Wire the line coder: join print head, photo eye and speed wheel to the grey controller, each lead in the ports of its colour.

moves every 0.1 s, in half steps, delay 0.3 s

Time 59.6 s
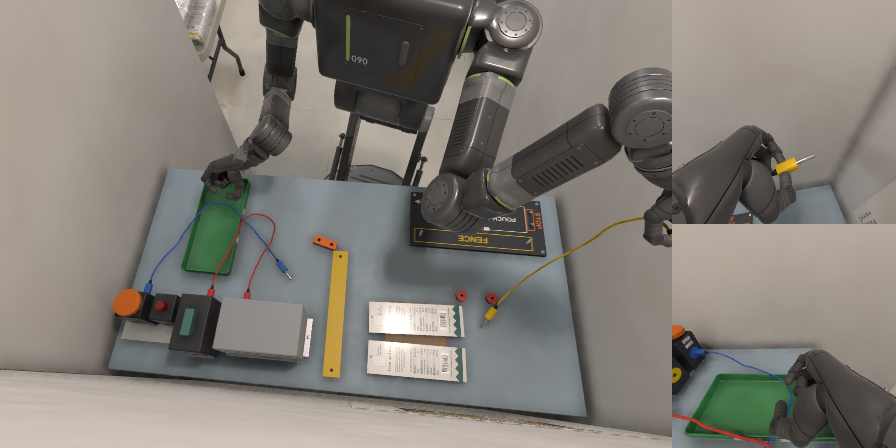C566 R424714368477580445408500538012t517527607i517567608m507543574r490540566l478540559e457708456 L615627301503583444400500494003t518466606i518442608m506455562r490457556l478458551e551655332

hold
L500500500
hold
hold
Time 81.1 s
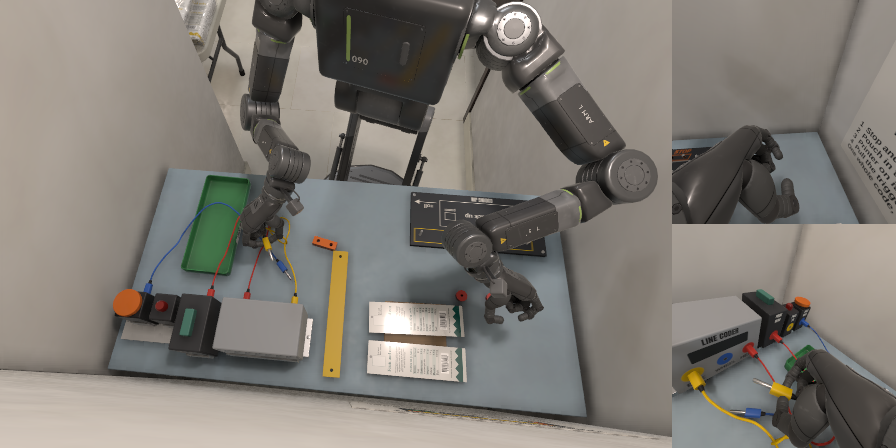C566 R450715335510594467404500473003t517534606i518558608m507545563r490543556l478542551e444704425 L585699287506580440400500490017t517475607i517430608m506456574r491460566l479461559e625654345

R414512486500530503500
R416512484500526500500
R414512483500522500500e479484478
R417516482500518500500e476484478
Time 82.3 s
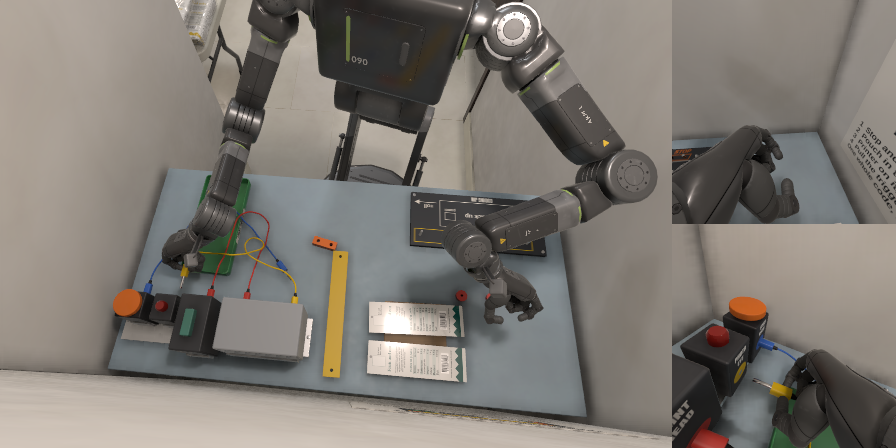C566 R402729323495594466401500515003t518534606i518558608m507545563r490543556l478542551e437697413 L585699286506580440400500490017t517475607i517430608m506456574r491460566l479461559e625654344

hold
hold
hold
R499500494
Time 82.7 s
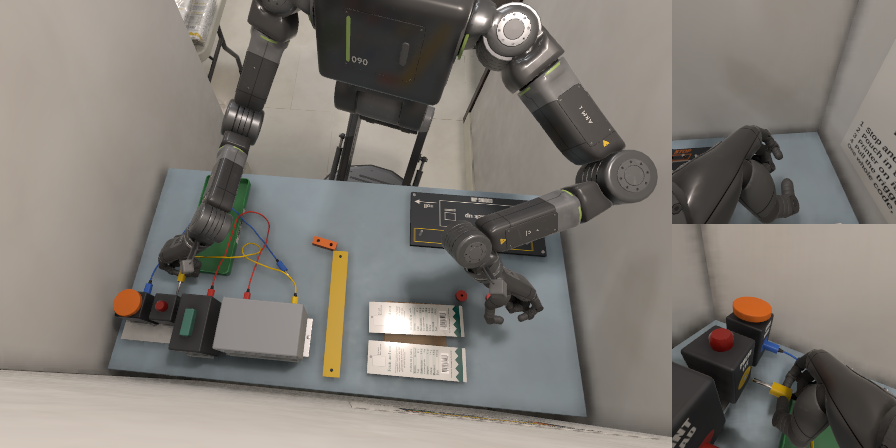C566 R401730321495594466401500515003t518534606i518558608m507545563r490543556l478542551e437696412 L585699286506580440400500490017t517475607i517430608m506456574r491460566l479461559e625654344

R499500487
R500498486
R498498489
R499496492
R499498494
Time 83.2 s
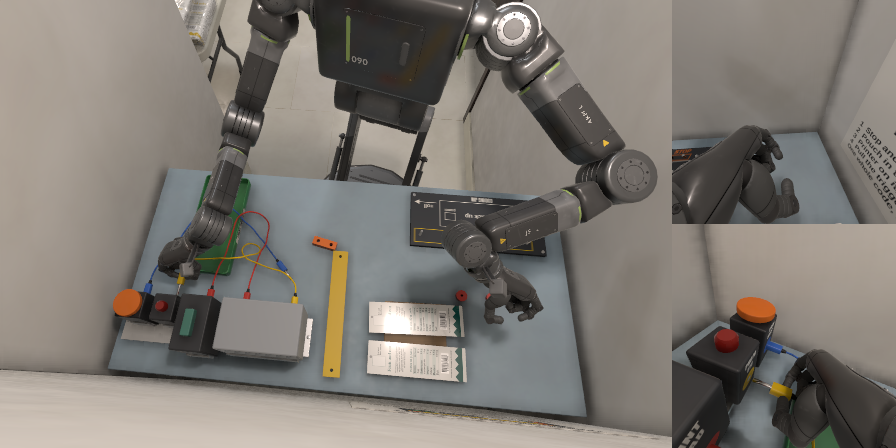C566 R401730319495594466401500515003t518534606i518558608m507545563r490543556l478542551e438696410 L585699286506580440400500490017t517475607i517430608m506456574r491460566l479461559e625654344

R500498497
hold
hold
hold
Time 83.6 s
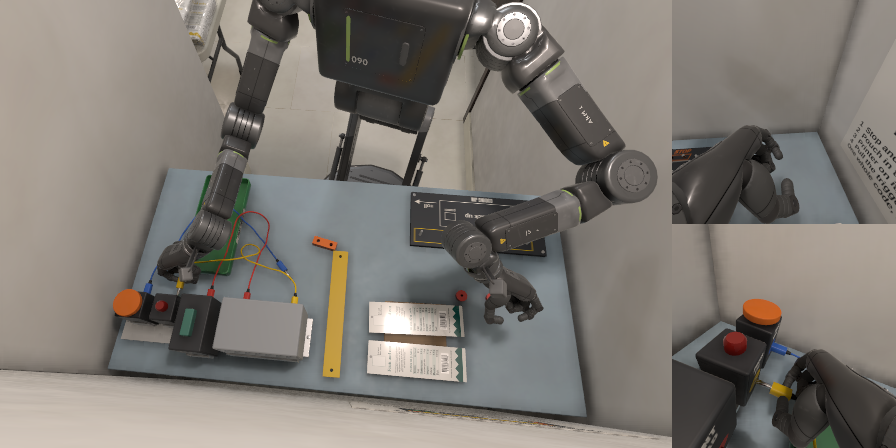C566 R401730317495594466401500515003t518534606i518558608m507545563r490543556l478542551e438695408 L585699286506580440400500490017t517475607i517430608m506456574r491460566l479461559e625654344

R499496494500502500500t502515493i503484490m500499501r500500501l500500501
R499496487500506500500t503523486i505478483
R500496483t504525484i506477481
R500498483t504526483i505475480
R500496480m500501499r500500499
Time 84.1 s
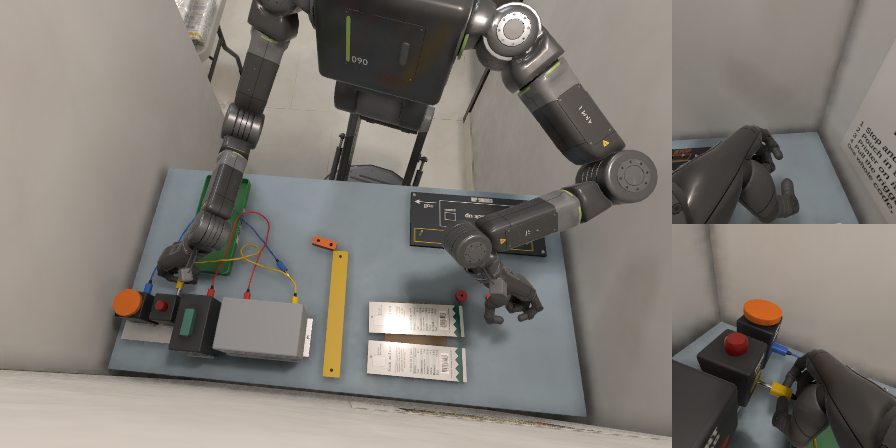C566 R401730316494594466401500516002t518534606i519558608m507545563r490543556l478542551e439694406 L585699286506580440400500490017t517475607i517430608m506456574r491460566l479461559e625654344

R498496479t504525484
R499496477t505525484l500500499
R501496474
R500496476
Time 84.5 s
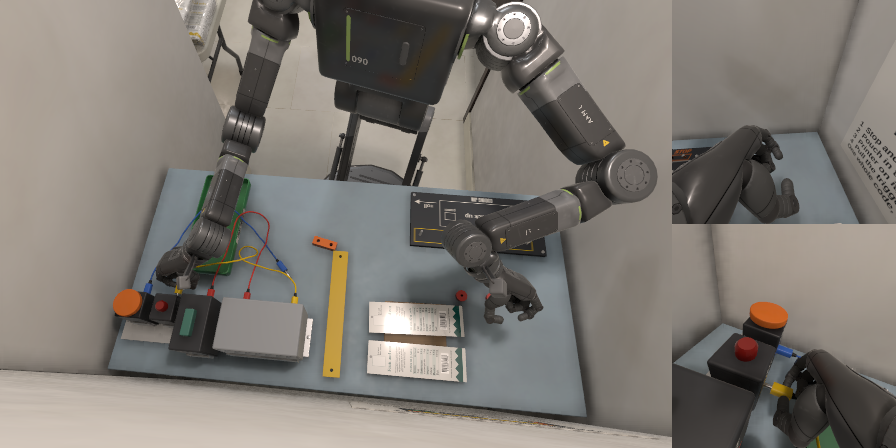C566 R401730313494594467402500518002t516535606i519558608m507545563r490543556l478542551e439692403 L585699287506580440400500490017t517475607i517430608m506456574r491460566l479461559e625654344

R502496480
hold
hold
hold
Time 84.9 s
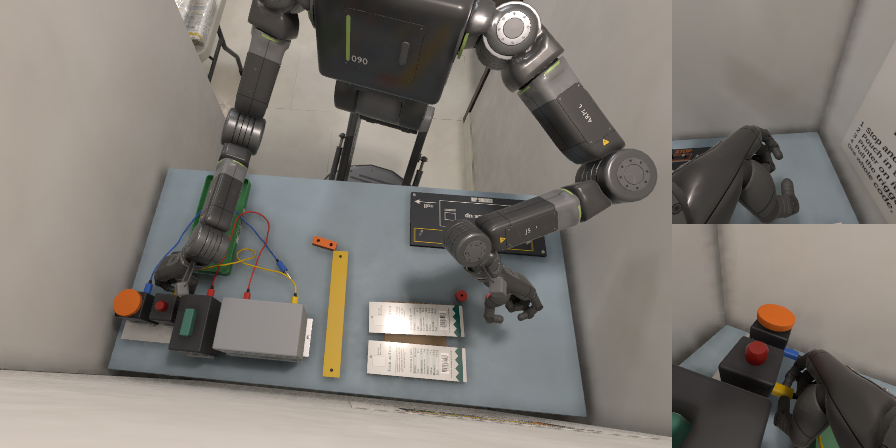C566 R400730310494594467402500518002t516535606i518558608m507545563r490543556l478542551e440691400 L584699287506580440400500490017t517475607i517430608m506456574r491460566l479461559e625654344

hold
R502496494t503513493i503485491
R501496498t500499500i500499500
R500498503i500501500
R501498506t500498500i500501500
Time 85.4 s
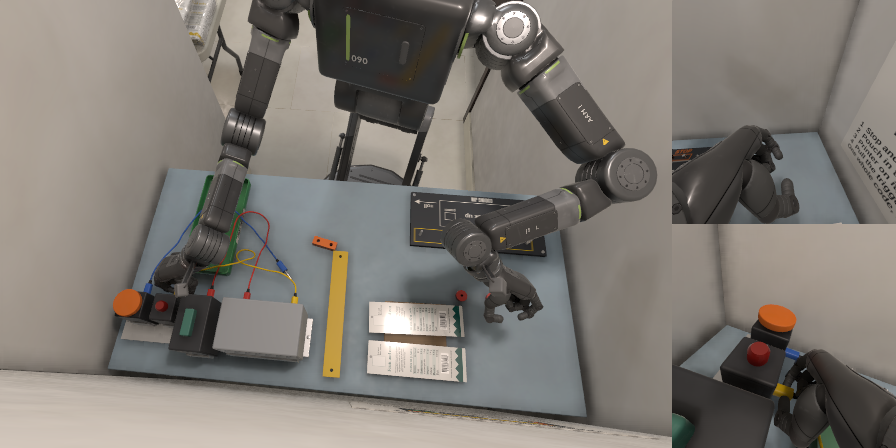C566 R400730310494594467402500518002t516535606i518558608m507545563r490543556l478542551e440691400 L584699287506580440400500490017t517475607i517430608m506456574r491460566l479461559e625654344

Rt500498500i500501500
R499496504t500497500i500502500
R502480504t500494500i499507499m500499504r500499504l501499503
R504464505500496500500t501496500i499508498m500498507
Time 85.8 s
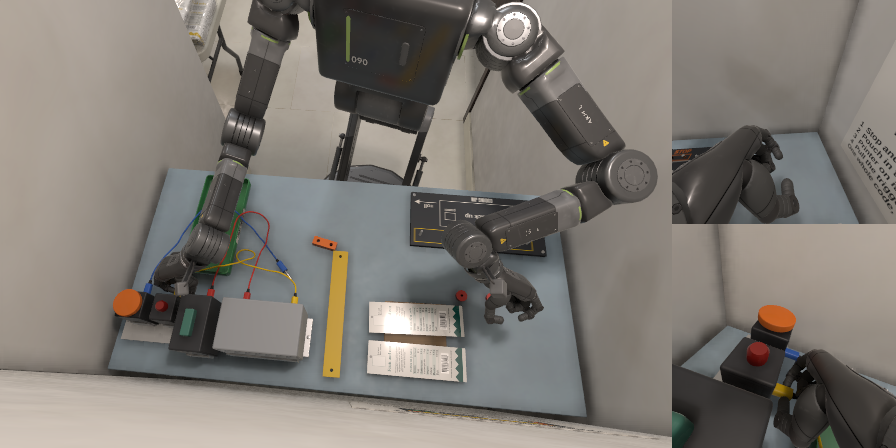C566 R400730310494594466401500517005t516533606i518561609m507545562r490543556l478542551e440692401 L585699286506580440401500490017t517475607i517430608m506456574r491460566l479461559e626654345

R514458512500488500500i499504499m500498508r500498507l501498506e484504518
R530464524498480499500m500499507l500499504e482512536
R551470539498474499500t501500500r500501503l500500503
R571476548498470499500i500499500m499501503r500500502l500500502
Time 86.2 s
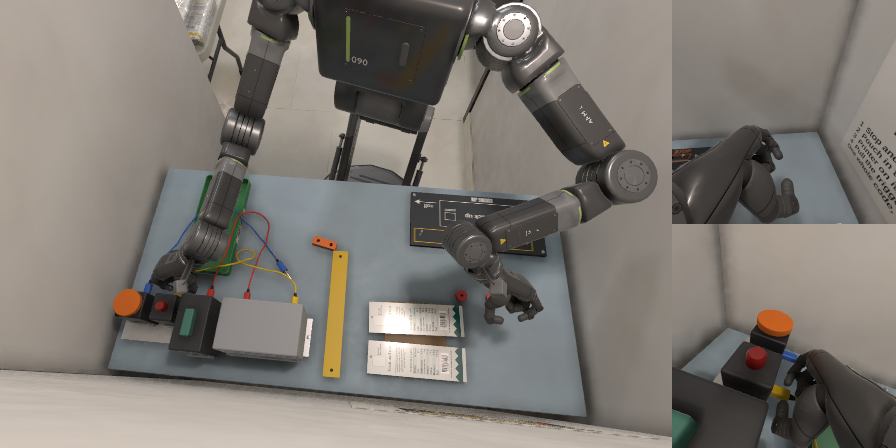C566 R401725311495594466401500515013t516528606i517568607m507544568r490542559l478541553e438692403 L585699286506580440400500490017t517475607i517430608m506456574r491460566l479461559e626654345

R587486547498468499500r500500502
R593494542498466499500r500499503
R595498538500464500500r500499501l500500501
R597500537500464500500r500499501e504518547
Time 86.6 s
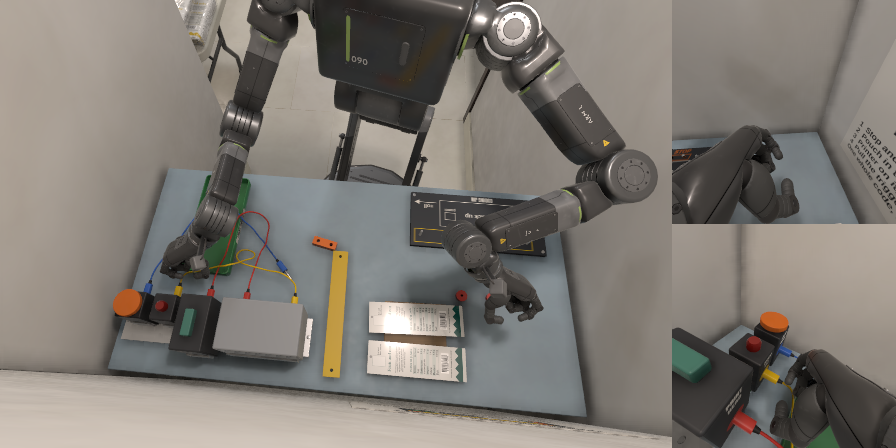C566 R414719319502594465400500495013t517528606i517567607m506543573r490541564l478540558e438698415 L585699287506580440400500490017t517475607i517430608m506456574r491460566l479461559e626654345

R599502536498466499500e504514542
R597504537498468499500l501499501
R591512535498472499500
R586524531498476499500
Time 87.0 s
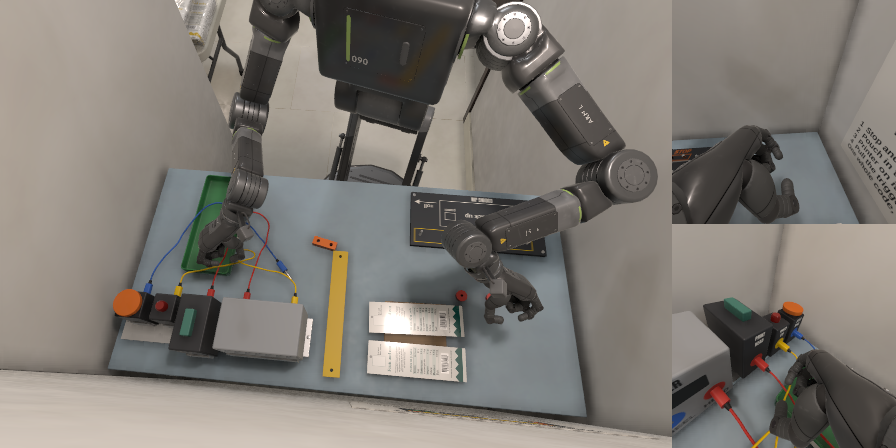C566 R436719327511593466405500469013t517528606i517567607m506544574r490540566l478540559e439702425 L585699286506580440400500490017t517475607i517430608m506456574r491460566l479461559e625654344

R566526525500484497500
R543522516
R521512508500498500500
R505504503
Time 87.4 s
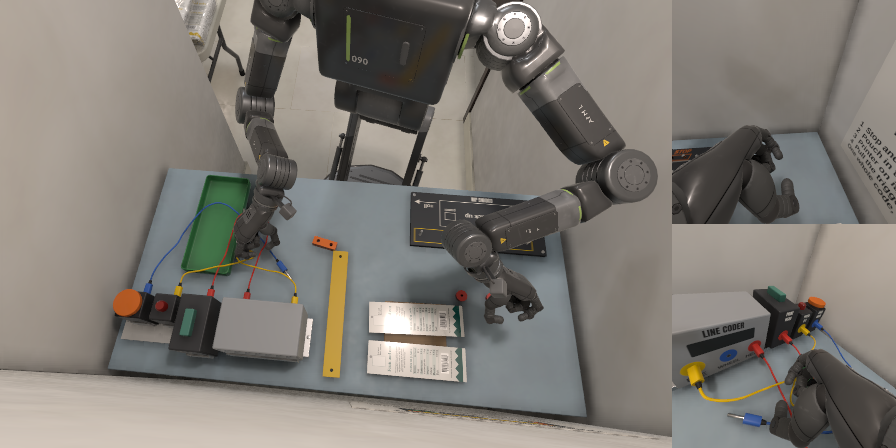C566 R455723334517593468413499451013t517528606i517567607m506544574r490540566l479539560e443705433 L585699287506580440400500490017t517475607i517430608m506456574r491460566l479461559e625654344

hold
R497500500
R498502499
R500518497501496498500
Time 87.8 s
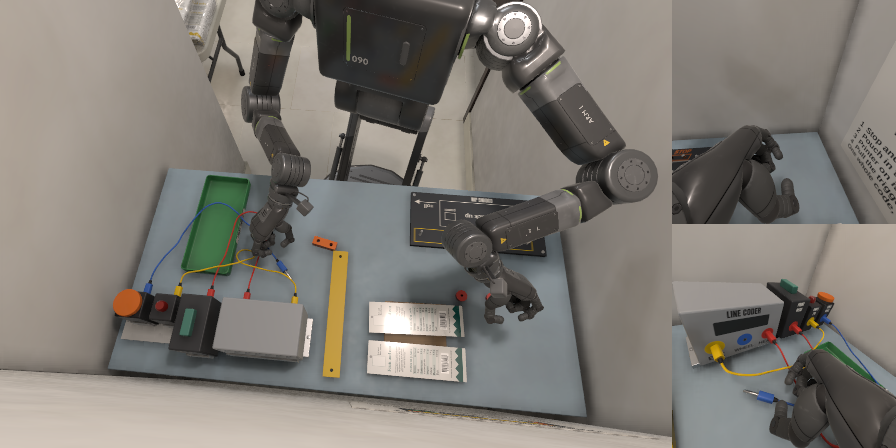C566 R459725335518593468413499450013t517528606i517567607m506544574r490540566l479539560e445706434 L585699287506580440400500490017t517475607i517430608m506456574r491460566l479461559e625654344

R500536493502492501500
R498552486503490502500e490496497
R498558479503490502500t500502500i500497500
R498554479t500505500i500495500
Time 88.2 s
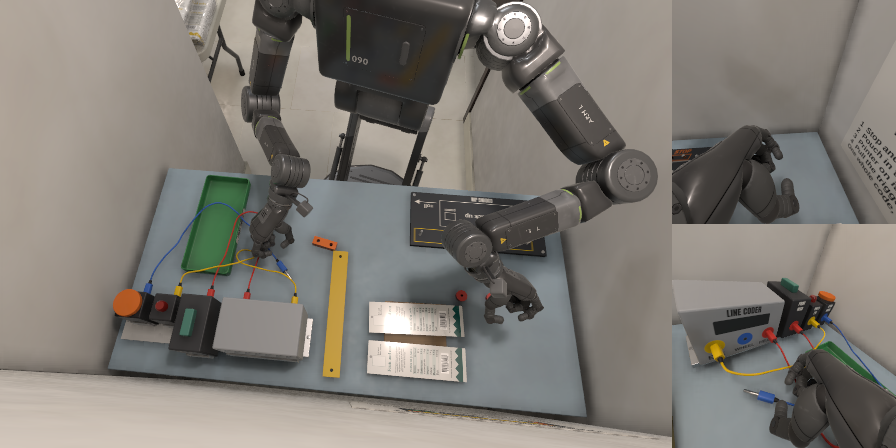C566 R460728335519593469414500448013t517528606i517567607m506544574r490540566l479539560e445706434 L585699287506580440400500490017t517475607i517430608m506456574r491460566l479461559e625654344

R499542484500496500500
R499522492500498500500i500495500
R498506499i500495500
Rt500501500i500495500
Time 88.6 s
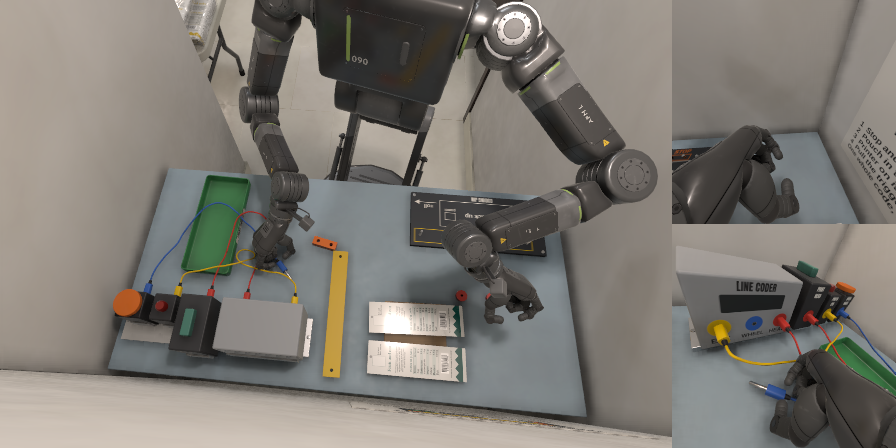C566 R459740330519594472417500444008t517531606i518564608m506544574r490540566l479539560e444706433 L585699287506580440400500490017t517475607i517430608m506456574r491460566l479461559e625654344

Rt501502501i501495500
Rt501500499i501497498
Rt501505497i501493496m500500498r500501498l500501498
Rt501510495i502490494m501500497r500500497l500500497
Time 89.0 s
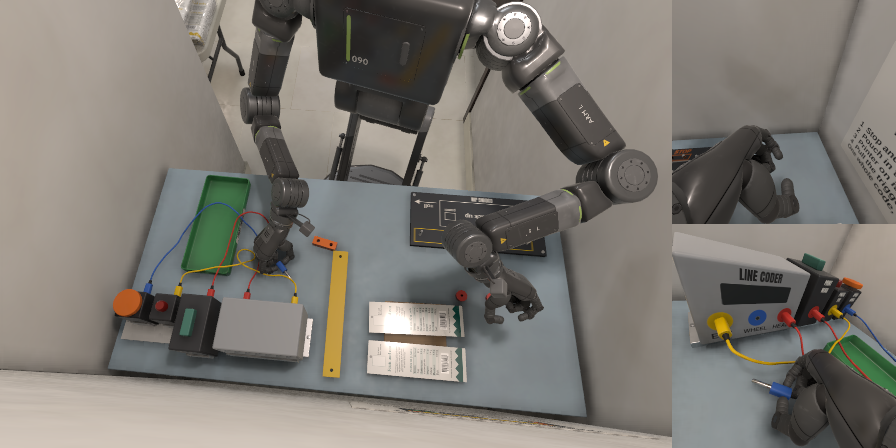C566 R459742330519594472418500443004t517532606i518560608m506544574r490540566l479539560e445706433 L585699287506580440400500490017t517475607i517430608m506456574r491460566l479461559e625654344

hold
R499496502m500500497r500500497l501500498
R499490502m500500497r500500497l501501498
R499482502i501490495m500500497r500500497l501501498
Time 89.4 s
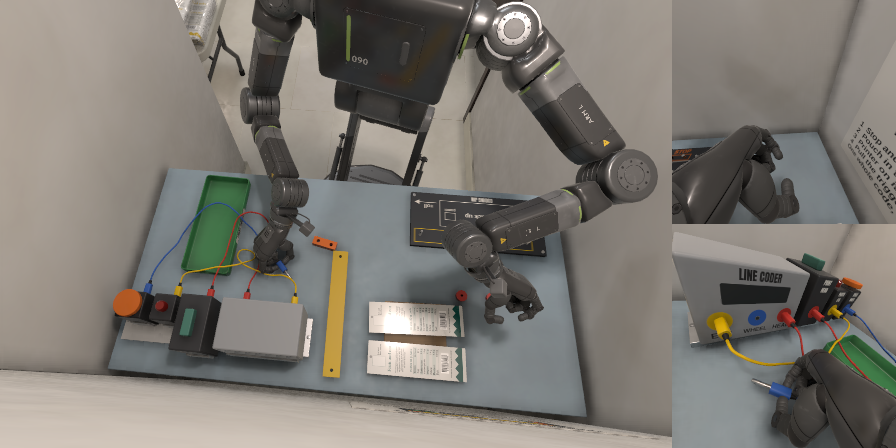C566 R459742330519594472418500443002t518533606i519558607m506544572r490540564l479539557e445706433 L585699287506580440400500490017t517475607i517430608m506456574r491460566l479461559e625654344

R497470500t501509496m500500497r500500497l500500498
R499462502500504500500
R498456503500512500500m500500497r500501497l500500498
R498456506500520500500e513502482
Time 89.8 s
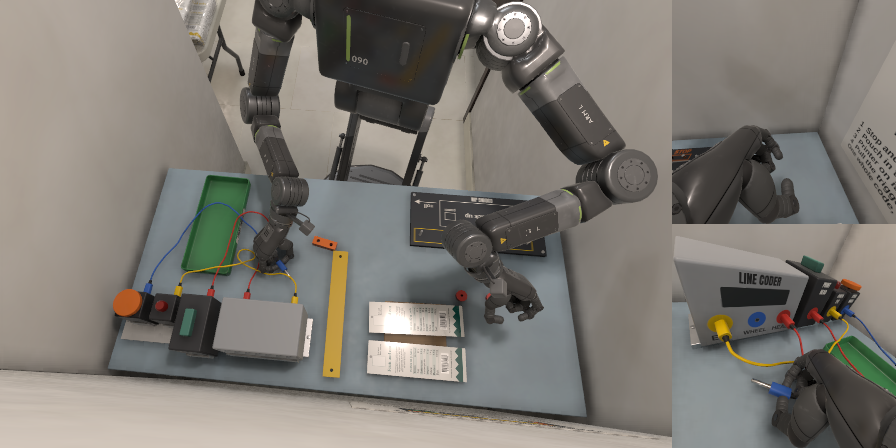C566 R459739330519594472418500443002t518534606i518558608m507544568r491540561l479540555e444705432 L585699287506580440400500490017t517475607i517430608m506456574r491460566l479461559e625654344

R498460506500526500500m500500497l500501498
R499468504500530500500m500501498r499501499
R500474497500534500500e523498465
R500482490500536500500e515492454
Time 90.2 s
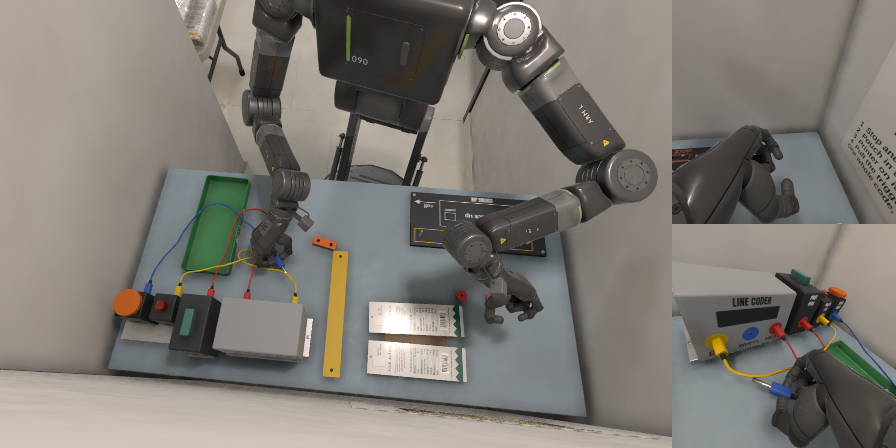C566 R459730331516594470412500452002t518534606i518558608m507544565r491541558l479540553e447706429 L585699287506580440400500490017t517475607i517430608m506456574r491460566l479461559e625654344

R498488482500538500500r500501499l500501499e526492450
R497494476500538500500
R498498469500536500500
R497502466500534500500
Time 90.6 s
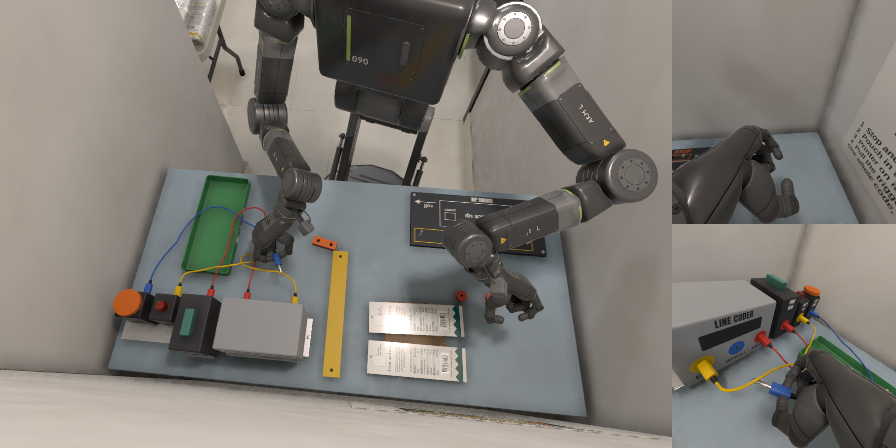C566 R459726329508594467403500476003t518534606i518558608m506545563r490541557l478541552e452705420 L585699287506580440400500490017t517475607i517430608m506456574r491460566l479461559e625654345

R498508469500532500500
R499512474500526500500
R498516479500518500500e515488469
R497516480500510500500e500486473
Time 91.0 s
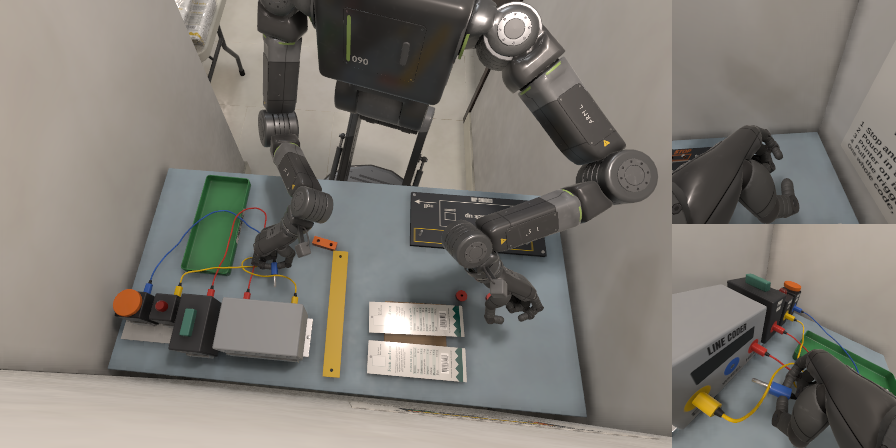C566 R458726322499594466400500503002t518534606i518558608m506545563r490542556l478542551e462703409 L585699286506580440400500490017t517475607i517430608m506456574r491460566l479461559e625654344

R497510483500504500500e491486479
R498504486e490490483
hold
R498498499
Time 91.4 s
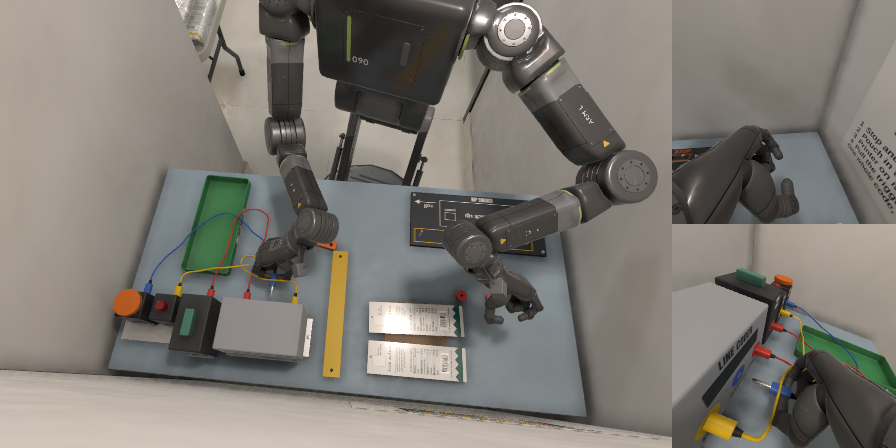C566 R458729317495594466401500515002t518534606i518558608m506545563r490542556l478542551e463700403 L585699286506580440400500490017t517475607i517430608m506456574r491460566l479461559e625654344

hold
hold
R499498494500502500500
R501500488500504500500e497488483
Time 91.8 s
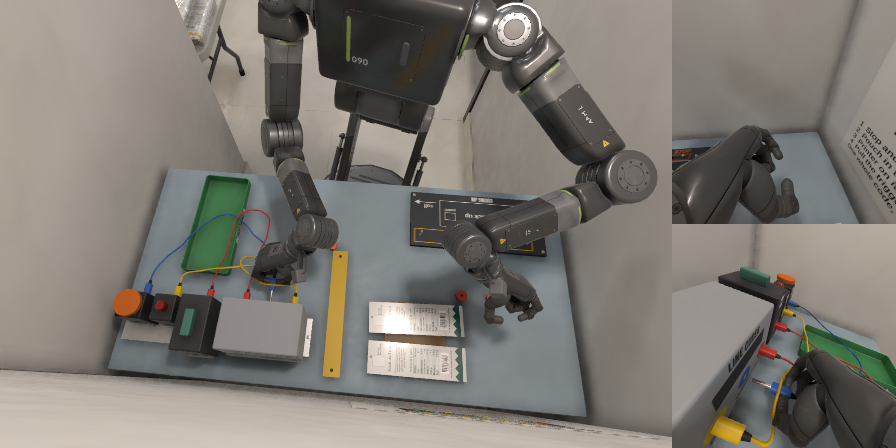C566 R458730316495594466401500515002t518534606i518558608m506545563r490542556l478542551e462699402 L585699286506580440400500490017t517475607i517430608m506456574r491460566l479461559e625654344

R499498487e491486481
R498498489e490488483
R497498490 L499498502
R497498493
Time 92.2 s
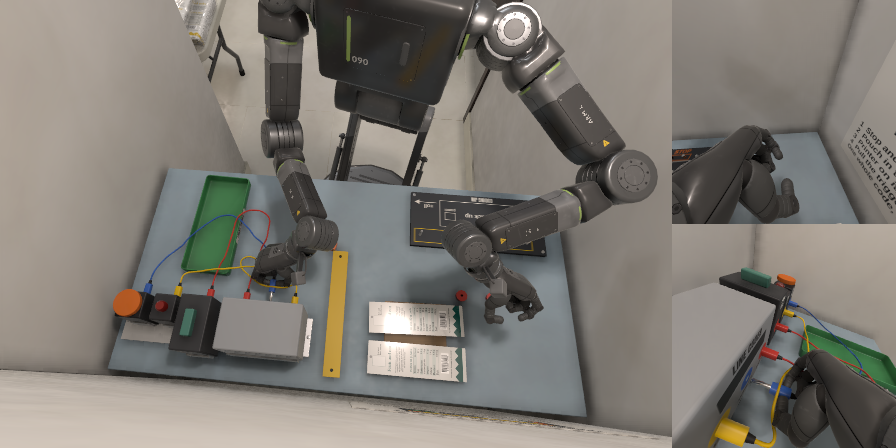C566 R458730314494594466401500516002t518534606i518558608m506545563r490542556l478542551e461698400 L585699287506580440400500490017t517475607i517430608m506456574r491460566l479461559e625654344

hold
hold
R500500500
hold
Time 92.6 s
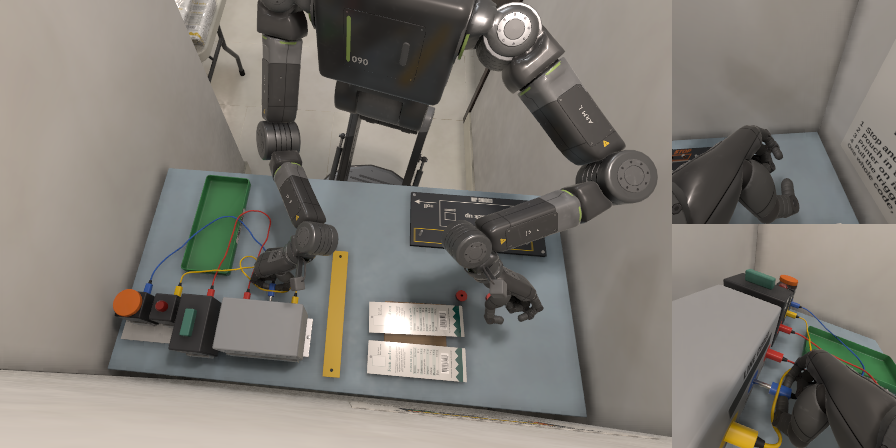C566 R457730312494594466401500516002t518534606i518558608m506545563r490542556l478542551e460697398 L585699286506580440400500490017t517475607i517430608m506456574r491460566l479461559e625654344

hold
R499498502
Rt501512494i502487493r500501500
R499498494500504500500t502520488i504480487m500500501l500500501
R499496487500506500500t504525483i506476482e501484478
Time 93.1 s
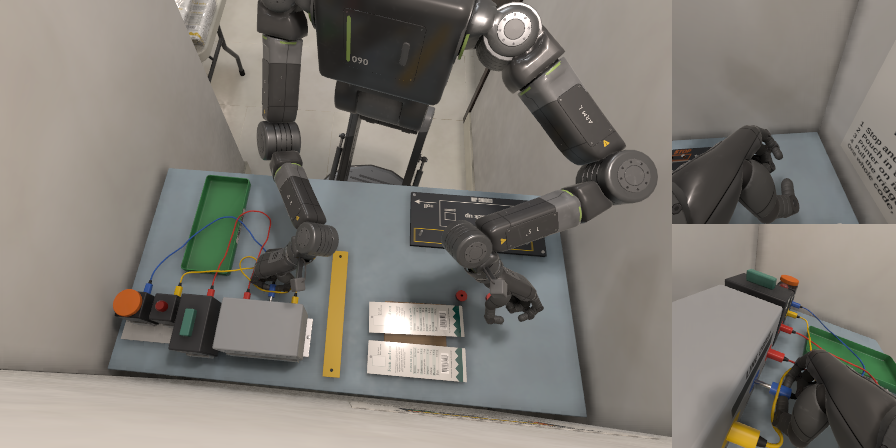C566 R457730312494594466401500516002t518534606i518558608m506545563r490542556l478542551e461696398 L585699286506580440400500490017t517475607i517430608m506456574r491460566l479461559e625654344

R500496483t504526482i506475481m500501500e496480475
R498498482500502500500m500500499e495482477
R498498479l501500499e496482478
R499498477e496482478
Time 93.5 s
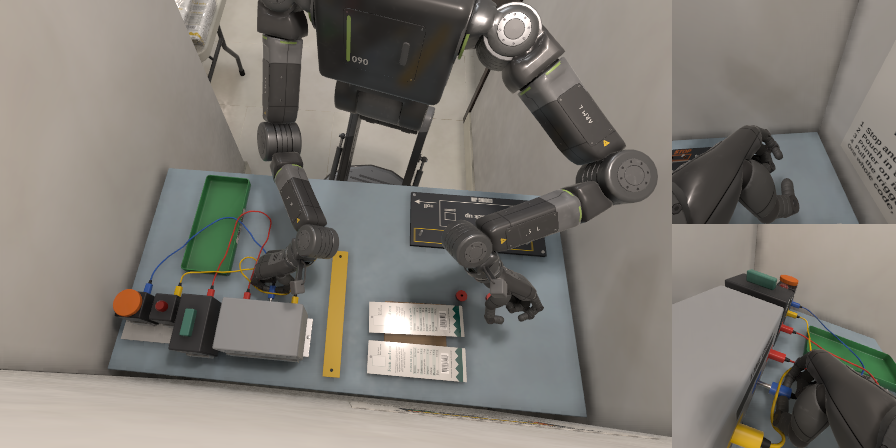C566 R457730310494594467402500519002t517534606i518558608m506545564r490543556l478542552e460694395 L585699286506580440400500490017t517475607i517430608m506456574r491460566l479461559e625654344

R499496477e499482477
R499496474e499480477
R500496476e499480477
R501496478e498482482
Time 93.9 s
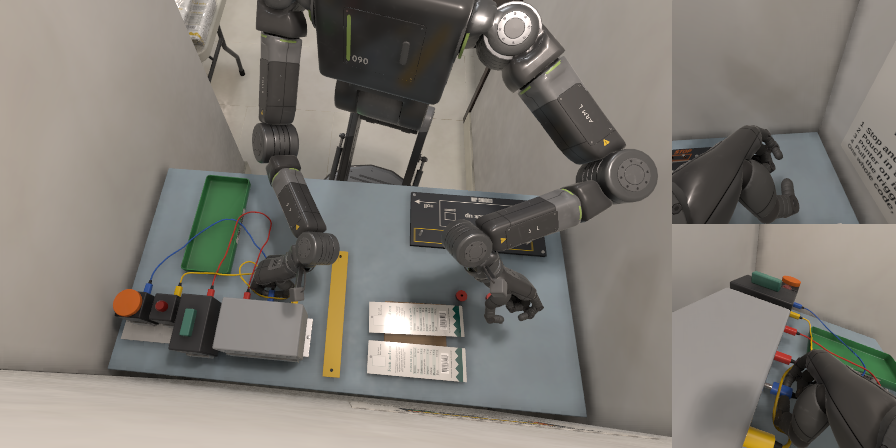C566 R457730307493594467402500519001t516536605i518559608m506545563r490543556l478542551e459691392 L585699287506580440400500490017t517475607i517430608m506456574r491460566l479461559e625654344

R500496483
hold
hold
hold
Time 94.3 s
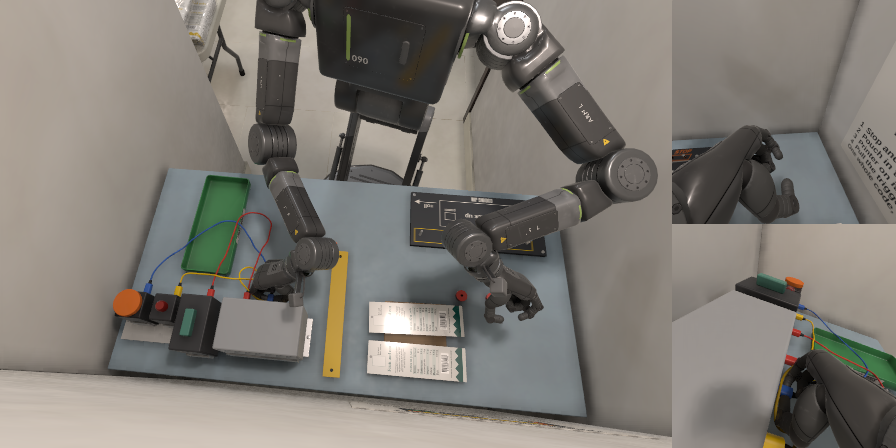C566 R457730305493594467402500519001t515536605i518559609m506545563r490543556l479542551e458689389 L585699287506580440400500490017t517475607i517430608m506456574r491460566l479461559e625654345

R500496493t505522486i505476483m500500501l500500501
R500498500t504511493i503487491m500499505r500499504l501499504
R500498503t502497500i500502498m500499509r500496505l501498507
R499498504t502492501i499508499m500501507r500498505l500498504
Rt501490502i498508500m500500506
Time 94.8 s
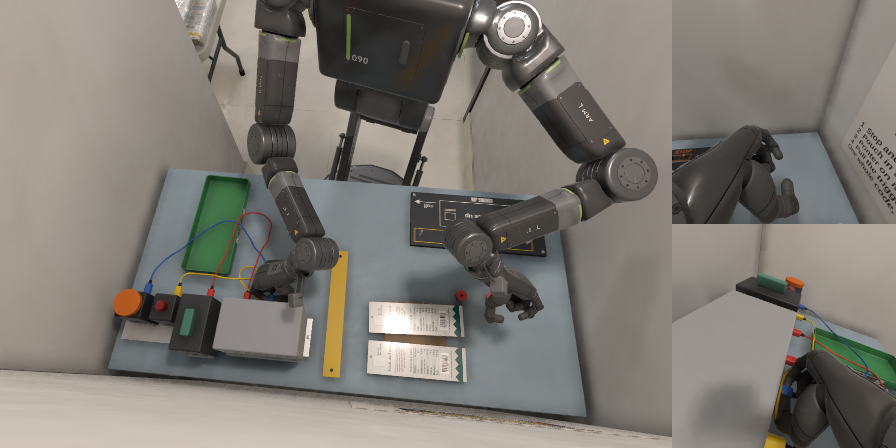C566 R457730305493594466402500519001t516536606i518559609m506545563r490543556l478542551e458689390 L585699287506580440400500490017t517475607i517430608m506456574r491460566l479461559e625654345

R500494503t502491502i499508500r500500502l500500502
R500486503t502492501i499506500m500499503r500500502
R499474504r500500502
R501462508t501497500i500501500r500500503l500499502
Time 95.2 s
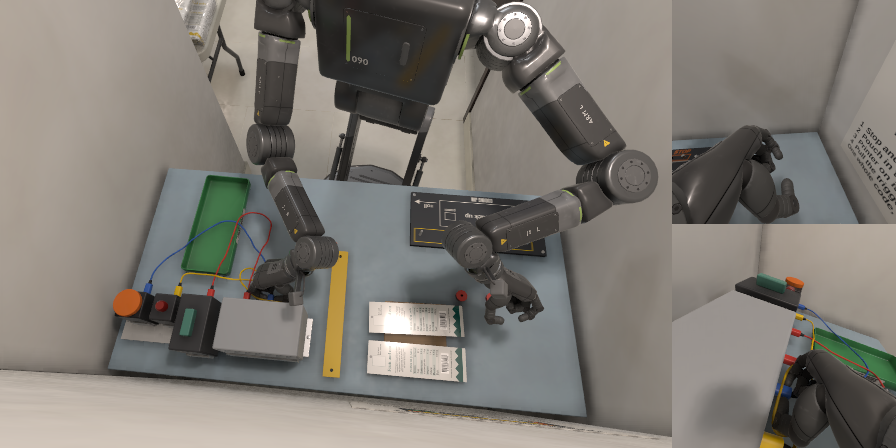C566 R457730305493594466402500519009t516530606i518565607m507544573r490540562l478539556e457690390 L585699286506580440400500490017t517475607i517430608m506456574r491460566l479461559e625654344

R501454513t501503499i500496499m500500499r500500502l500499501
R500460520t500502499i500497499
R502472528t500499500i500501500
R508484533500494500500t499496501i499504501m500500501
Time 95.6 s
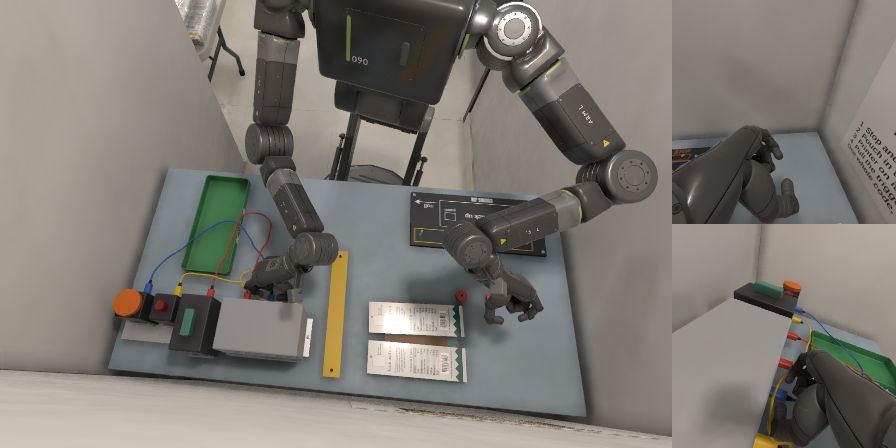C566 R457724307494594466402500519016t517525606i517569607m506544575r490540565l478539559e456690391 L585699286506580440400500490017t517475607i517430608m506456574r491460566l479461559e625654344

R517492534500486500500t499496501i499504501e481514523
R522496535500480500500
R522496535500476500500
R523498533500474500500
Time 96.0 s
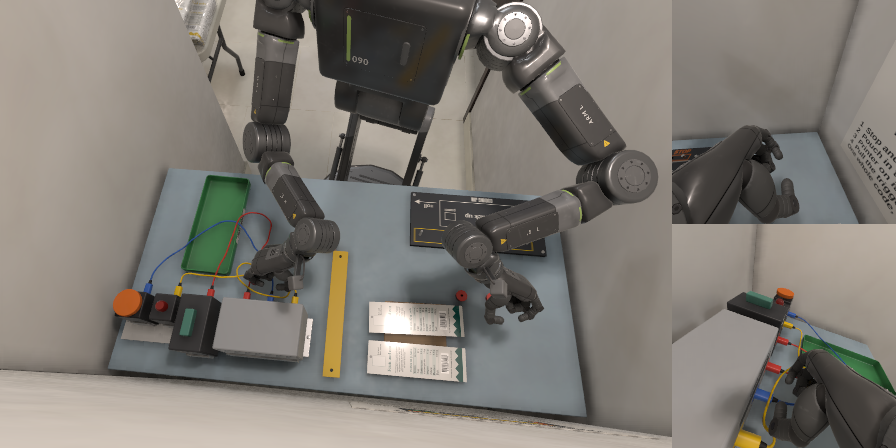C566 R459719312495594466401500516017t517524606i517570607m507544574r490540566l478539559e453692394 L585699286506580440400500490017t517475607i517430608m506456574r491460566l479461559e625654344

R523500533500472500500
R523502533500470500500
R520504534501470498500
R520508534501466498500
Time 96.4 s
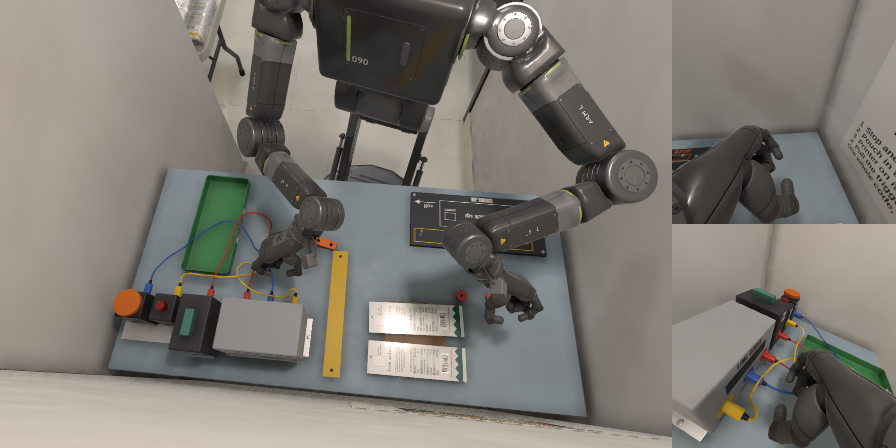C566 R464719319500594466400500498019t516523607i517571608m507544575r490540566l478539559e448695401 L585699286506580440400500490017t517475607i517430608m506456574r491460566l479461559e625654344

R520510531500466500500e463504535
R520510531500464500500
R521512532500464500500
R521512532500464500500
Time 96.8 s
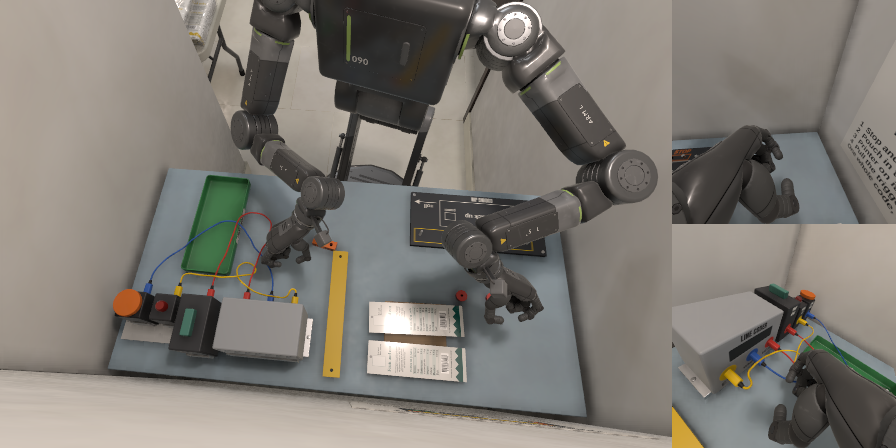C566 R469720326509594467403500474019t516523607i517571608m507544575r490540566l478539559e442697409 L585699286506580440400500490017t517475607i517430608m506456574r491460566l479461559e625654344

R520512531500464500500
R518512533500464500500
R518512533500464497500e461488531
R520514531500464497500
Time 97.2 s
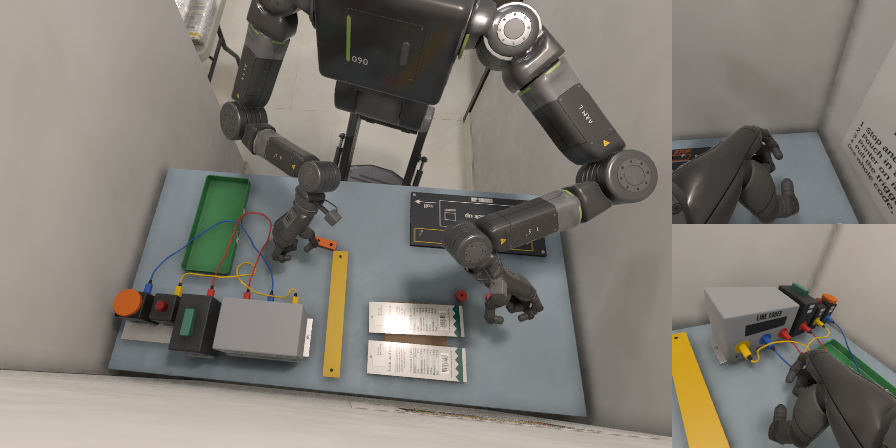C566 R475723333517594471414499449019t516523607i517571608m507544575r490540566l478539559e435697417 L585699286506580440400500490017t517475607i517430608m506456574r491460566l479461559e625654344

R519512528500464500500
R517512527500466500500
R514512525500468500500
R512512521500470500500
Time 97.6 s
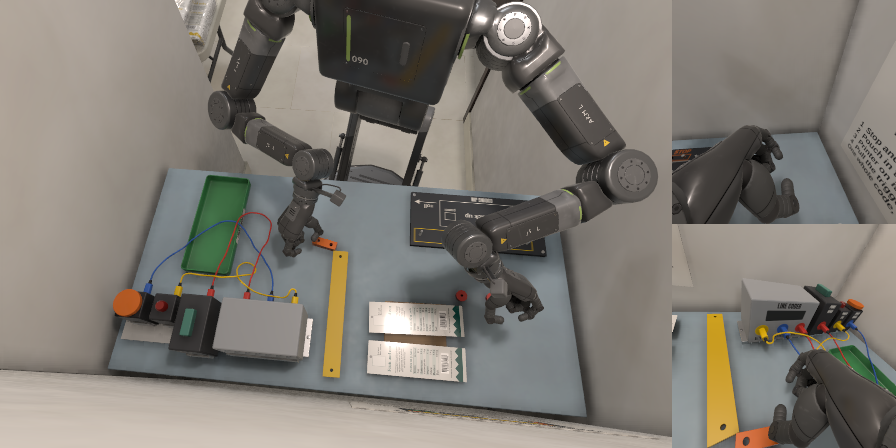C566 R479726339524594476431500428019t516523607i517571608m507544575r490540566l478539559e427695423 L585699286506580440400500490017t517475607i517430608m506456574r491460566l479461559e626654345

R510512517501470498500
R506510512501472498500
R504512508500476500500
R502514504500480500500e480482500
